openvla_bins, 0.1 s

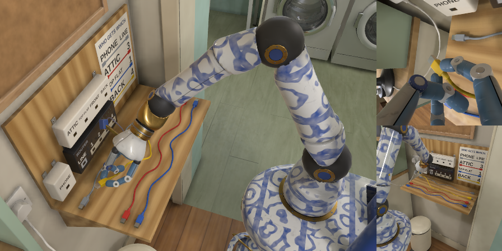R -216 140 855, -60 79 13, 48 22 85, 20, tips 0 28 100, 13 3 143, -12 3 143. Base. Camera 827, 0 -68 -73

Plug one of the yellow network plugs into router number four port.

131 117 137 128 142 142 8 128 128 128 128 128 128 128 128 128 128 128 128
